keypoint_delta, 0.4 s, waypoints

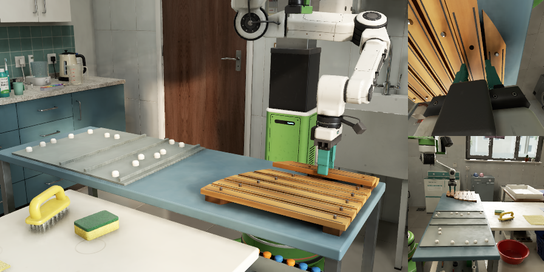R 346 412 1156, 0 100 0, 54 0 84, 41. Base. Camera 470, 0 27 96, 100 0 0

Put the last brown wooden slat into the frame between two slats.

R500504500505499508494499492
